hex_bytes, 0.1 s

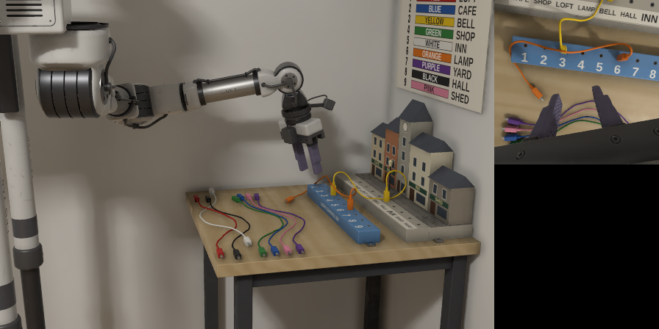R 151 401 1501, 25 97 7, 54 -8 -84, 45. Base. Camera 517, 0 25 97, 100 0 0

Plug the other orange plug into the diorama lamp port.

83671A84082F71B72A97E800800800
